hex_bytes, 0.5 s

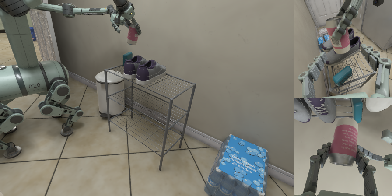R -65 132 1037, 33 73 60, -71 -23 67, 63. L -124 155 1096, 50 43 -75, -79 -12 -60, 94. Camera 916, 3 50 86, 100 -6 0

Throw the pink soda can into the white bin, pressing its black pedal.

82085E7EB7E280F7F87D0801800803800800800309
